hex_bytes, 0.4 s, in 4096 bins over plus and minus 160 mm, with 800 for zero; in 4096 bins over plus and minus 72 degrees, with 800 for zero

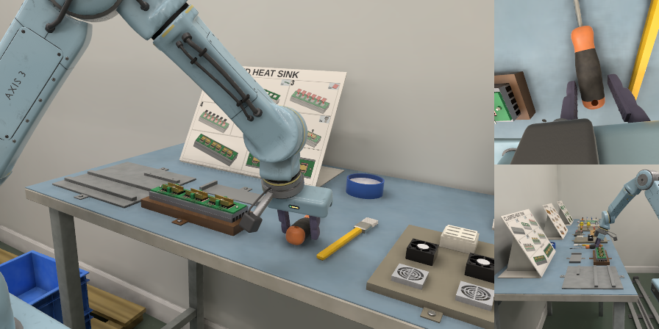R 79 318 694, 17 94 31, 89 -1 -45, 42. Base. Camera 335, 0 28 96, 100 -2 0

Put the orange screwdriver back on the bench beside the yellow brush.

8157C8571803776801000800800800
